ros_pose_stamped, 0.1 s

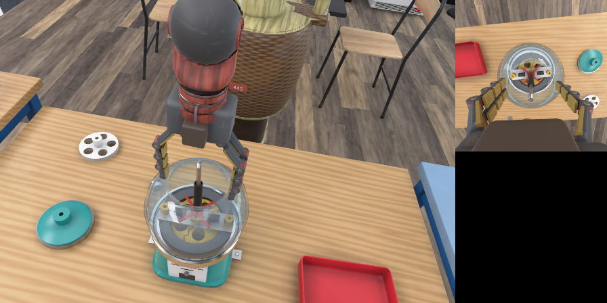R 715 35 973, 1 0 -100, 6 -100 0, 110. Base. Camera 1051 134 1422, -68 -11 -73, -26 96 9
pose: {position: {x: 0.7155, y: 0.0353, z: 0.9734}, orientation: {x: 0.999, y: 0.031, z: 0.005, w: 0.000}}
gripper: {position: 0.1103}
base: {forward: 0.0000, left: 0.0000, turn_left: 0.000}

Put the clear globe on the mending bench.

pose: {position: {x: 0.7159, y: 0.0343, z: 0.9718}, orientation: {x: 0.999, y: 0.031, z: 0.005, w: 0.000}}
gripper: {position: 0.0999}
base: {forward: 0.0000, left: -0.0002, turn_left: 0.000}
